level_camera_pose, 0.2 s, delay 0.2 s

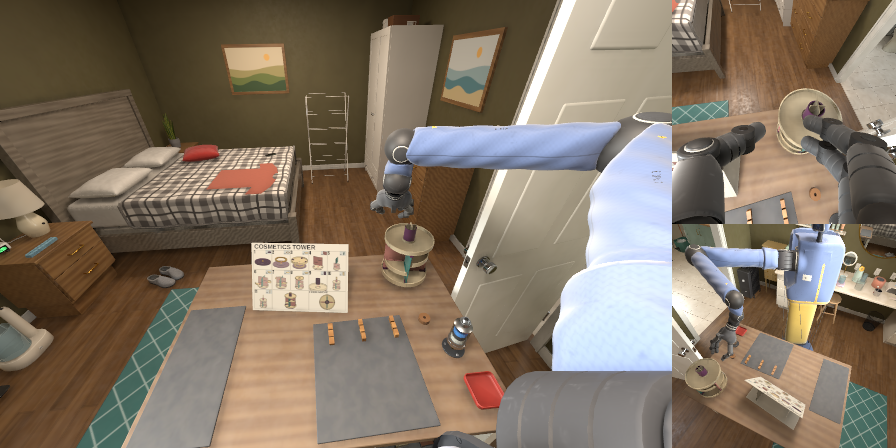R 203 480 785, 15 76 63, 98 -5 -17, 48, tips 0 -36 176, 15 34 178, -15 34 178. Head -26 34. Camera 916, -1 56 83, 100 2 0
R551620446515576563598495483048t500500500i500500500m500500500 E500500

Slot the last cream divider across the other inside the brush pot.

done
